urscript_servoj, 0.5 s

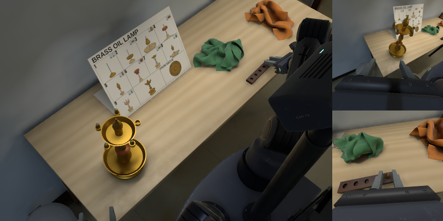R joints 57 44 -27 92 100 61 34, 361 -641 33, 83 -8 -55, -10 -99 0, 26. L joints 5 -29 -49 123 25 62 77, 268 373 289, 69 -44 -58, -53 -85 0, 69. Torso joints 499. Base. Camera -48 428 1199, 39 -39 -84, -70 -71 0
servoj([0.9928, 0.7756, -0.4659, 1.6122, 1.7383, 1.0631, 0.5904]) # right
rq_move(196) # right
servoj([0.0852, -0.4986, -0.8529, 2.1433, 0.4388, 1.0774, 1.3403]) # left
rq_move(95) # left
set_torso([0.499])
set_base([0.000, 0.000, 0.0000])

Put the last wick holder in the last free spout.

servoj([0.9895, 0.7746, -0.4661, 1.6145, 1.7394, 1.0569, 0.5876]) # right
rq_move(255) # right
set_base([0.000, 0.000, -0.0002])
